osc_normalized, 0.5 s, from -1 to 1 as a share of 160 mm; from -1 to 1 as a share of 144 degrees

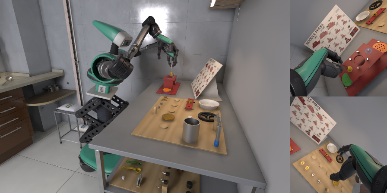R 472 -238 329, 5 0 -100, 100 0 5, 79, tips 15 0 124, 24 93 126, 7 94 125, -10 40 66, -21 39 60. L 557 236 199, 2 0 -100, -88 47 -2, 7, tips 16 -37 124, 25 -60 125, 6 -57 125, -10 -43 56, -22 -42 51. Base. Camera 387 -1265 447, -5 94 -35, 100 5 0

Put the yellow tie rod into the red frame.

[0.000, 0.000, 0.000, 0.000, 0.000, 0.000, -0.65, 0.000, 0.000, 0.000, 0.000, 0.000, 0.000, 0.000, 0.000, 0.000, 0.000, 0.000, 0.000, 0.000, 0.000, 0.000, 0.013, 0.003, -0.002, -0.002, -0.003, -0.355, 1.00, -0.004, 0.008, 0.003, 0.000, 0.000, 0.000, 0.000, 0.000, 0.000, 0.000, 0.000, 0.000, 0.000, 0.000, 0.000, 0.000, 0.000, 0.000]
